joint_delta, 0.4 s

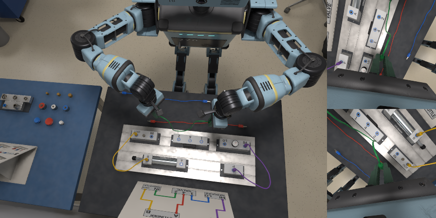R joints 138 41 -101 106 -77 76 8, 510 -153 196, 11 16 -98, 83 -56 0, 12. L joints 131 30 -95 96 -75 79 -18, 523 84 192, 3 -20 -98, -99 -12 -1, 12. Torso joints 391. Base. Camera 856 5 1154, -36 -13 -92, -13 99 -9

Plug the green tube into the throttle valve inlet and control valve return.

R469603506572398365584488 L447499528526445346618488
